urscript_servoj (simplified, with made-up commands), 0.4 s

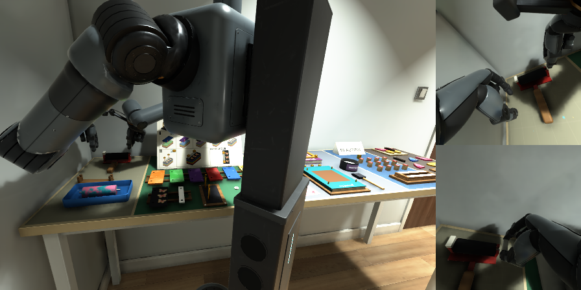R joints 63 38 -83 91 36 -84 142, 643 -97 85, 21 20 -96, 50 -86 -7, 10, tips 18 28 124, 25 65 124, 6 45 63, -14 43 56. L joints 38 30 -39 91 38 -64 23, 653 71 116, -3 -7 -100, -90 43 0, 18, tips 17 -22 123, 26 -70 125, 6 -43 75, -13 -40 67. Torso joints 700. Base. Camera -236 431 389, 54 -79 -29, -82 -58 4
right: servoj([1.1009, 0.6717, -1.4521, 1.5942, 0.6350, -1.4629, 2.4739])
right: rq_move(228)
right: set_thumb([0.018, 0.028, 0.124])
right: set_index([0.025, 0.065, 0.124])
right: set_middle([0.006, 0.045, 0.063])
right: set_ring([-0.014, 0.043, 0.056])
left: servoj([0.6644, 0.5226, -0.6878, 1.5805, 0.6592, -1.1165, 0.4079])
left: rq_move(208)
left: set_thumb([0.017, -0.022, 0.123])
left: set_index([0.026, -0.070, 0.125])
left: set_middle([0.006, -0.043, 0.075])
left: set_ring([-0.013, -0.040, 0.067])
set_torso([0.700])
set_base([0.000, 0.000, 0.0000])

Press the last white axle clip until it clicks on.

right: servoj([1.0924, 0.6302, -1.4626, 1.5153, 0.6163, -1.4220, 2.4725])
right: rq_move(255)
right: set_thumb([0.019, 0.038, 0.121])
right: set_index([0.024, 0.055, 0.122])
right: set_ring([-0.013, 0.043, 0.057])
left: servoj([0.6602, 0.5311, -0.6823, 1.5943, 0.6692, -1.1284, 0.4057])
left: rq_move(207)
left: set_thumb([0.017, -0.023, 0.123])
left: set_index([0.025, -0.071, 0.125])
set_base([0.000, 0.000, -0.0007])
